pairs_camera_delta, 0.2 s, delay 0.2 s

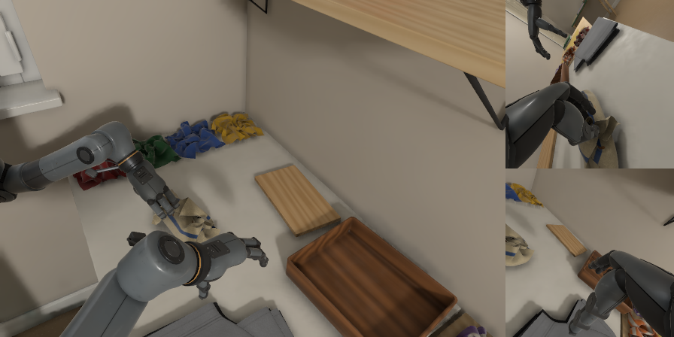R -47 197 660, 11 68 72, 73 -54 41, 96, tips 18 -13 122, 29 105 124, 6 107 124, -18 107 121. L -244 108 920, 21 63 74, -67 -46 58, 21, tips 17 -28 123, 25 -65 125, 6 -65 125, -14 -65 121. Camera 740, 3 -77 -64

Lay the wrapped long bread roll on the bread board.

R: thumb thumb_x=+0 thumb_y=+0 thumb_z=+1 index index_x=+0 index_y=+1 index_z=+0 middle middle_x=+0 middle_y=+0 middle_z=+0 ring ring_x=+0 ring_y=+0 ring_z=+0 | L: position x=-5 y=-5 z=-7 rotation rx=-0.2 ry=-0.7 rz=+0.1 grip=+16 thumb thumb_x=+0 thumb_y=+8 thumb_z=+0 index index_x=+1 index_y=-8 index_z=+0 middle middle_x=+0 middle_y=-8 middle_z=+0 ring ring_x=-1 ring_y=-8 ring_z=+0
